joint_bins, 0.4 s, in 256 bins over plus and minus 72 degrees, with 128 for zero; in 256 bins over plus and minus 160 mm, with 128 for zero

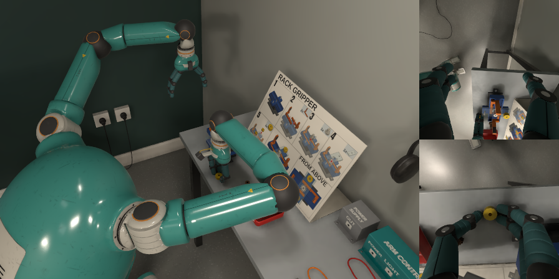R joints 124 66 -75 117 101 -89 8, 459 -120 19, -1 1 -100, 33 94 0, 24, tips 0 -21 145, 12 21 146, -12 20 147. L joints 152 63 -104 75 -61 93 22, 599 196 152, 0 0 -100, 95 -32 0, 123, tips 0 71 146, 12 -70 146, -12 -70 146. Torso joints 271. Base. Camera -137 -699 946, 51 53 -68, 72 -69 0

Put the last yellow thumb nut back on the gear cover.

128 128 128 128 128 128 128 27 128 131 128 128 126 128 128 123 128 128 128 128 128 128 128 128 249 128 128 128 128 128 128 128 128 128 128 128 128 128
